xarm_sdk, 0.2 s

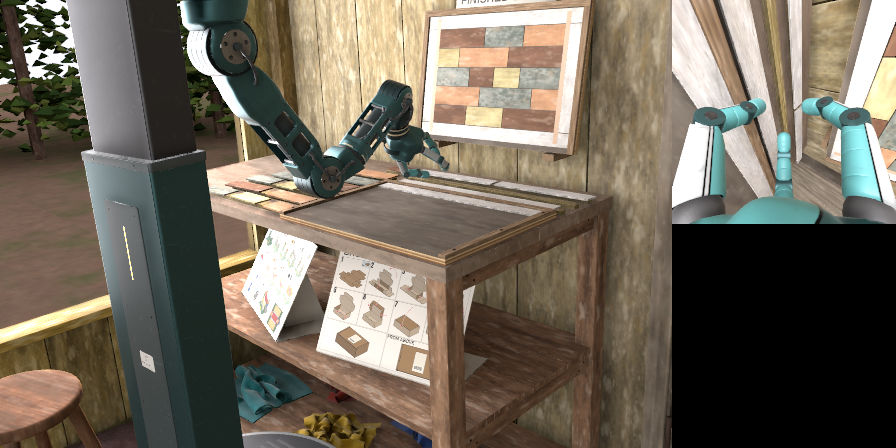R 642 -62 79, 78 -16 -61, 40 -62 67, 50, tips 0 -33 152, 28 16 152, -29 17 152. Base. Camera -708 -1062 452, 67 68 -29, 69 -72 -8
arm.set_servo_cartesian([642.1, -61.9, 79.5, 132.3, -24.6, 57.7])
arm.set_gripper_position(285)
arm.move_thumb(0.0, -33.2, 152.4)
arm.move_index(28.5, 16.5, 152.2)
arm.move_middle(-28.6, 16.5, 152.5)
base.move(0.0, 0.0, 0.0)

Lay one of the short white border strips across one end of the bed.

arm.set_servo_cartesian([655.2, -70.8, 85.3, 123.5, -9.8, 75.0])
arm.set_gripper_position(288)
arm.move_thumb(0.0, -32.7, 152.7)
arm.move_index(28.3, 16.1, 152.1)
arm.move_middle(-28.7, 16.6, 152.5)
base.move(0.2, 0.0, 0.0)
